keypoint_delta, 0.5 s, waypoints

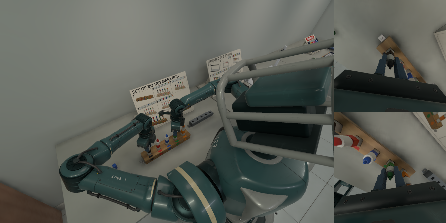R 47 706 533, 0 100 0, 11 0 99, 21. L -103 706 433, 1 100 0, 32 0 95, 21. Base. Camera 811, 0 71 71, 100 0 0

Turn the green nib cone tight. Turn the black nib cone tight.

R500500500488500508514500491 L500500500512500488489500512 B500500500
